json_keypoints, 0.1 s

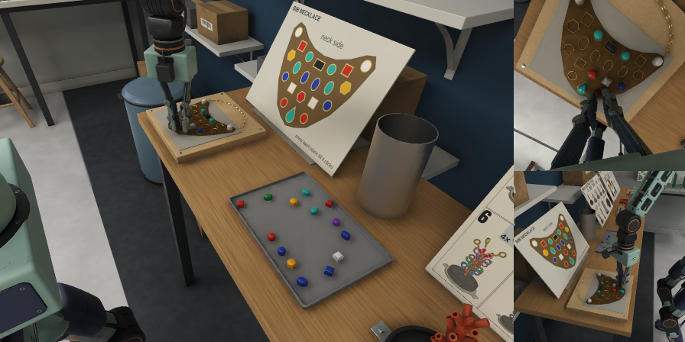R 416 317 52, 0 0 -100, 73 -69 0, 13. Base. Camera 163 -380 489, 44 64 -63, 83 -56 2
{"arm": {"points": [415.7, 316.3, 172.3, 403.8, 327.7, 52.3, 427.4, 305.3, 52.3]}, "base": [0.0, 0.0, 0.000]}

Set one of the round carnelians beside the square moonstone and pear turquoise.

{"arm": {"points": [415.8, 316.3, 167.3, 408.3, 323.4, 47.3, 422.9, 309.6, 47.3]}, "base": [0.1, 0.1, 0.000]}
